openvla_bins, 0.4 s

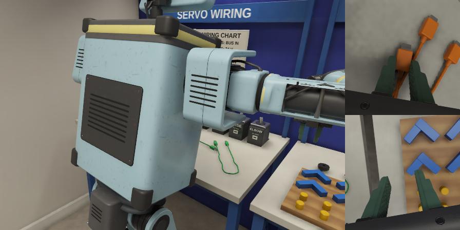R 483 78 824, 14 81 57, 85 20 -49, 36. L -388 2 1569, -46 69 56, 23 -51 83, 20. Base. Camera 566, 2 -94 -34

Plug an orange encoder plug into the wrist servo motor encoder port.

128 128 128 128 128 128 84 133 96 115 128 128 128 0 128 128 128
